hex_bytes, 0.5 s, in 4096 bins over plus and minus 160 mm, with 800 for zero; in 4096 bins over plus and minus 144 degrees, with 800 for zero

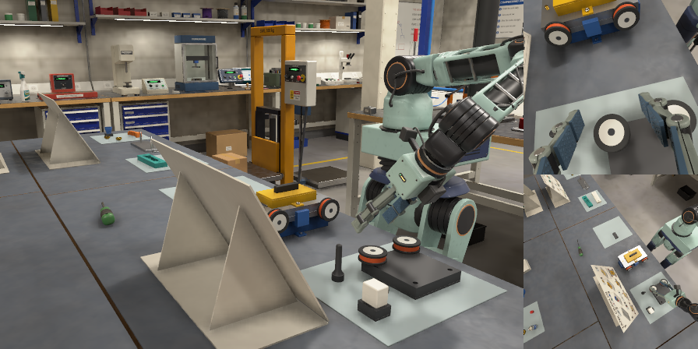R 230 330 893, -35 76 55, 84 -1 55, 77. Base. Camera 442, 0 26 97, 100 0 0

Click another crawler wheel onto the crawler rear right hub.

70C7D4876800800800720800800800
